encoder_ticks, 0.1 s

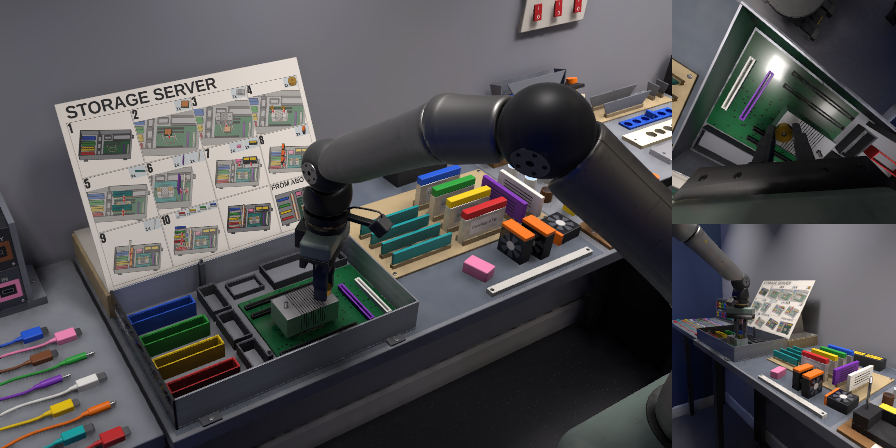R joints -53 46 -34 89 30 55 149, 537 295 64, -1 0 -100, -65 76 0, 23. Torso joints 533. Camera -227 790 825, 68 -46 -57, -53 -85 4
1443,2572,1659,3056,2387,2675,3742,23,533

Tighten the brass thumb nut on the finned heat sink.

1443,2572,1660,3057,2387,2673,3742,38,533
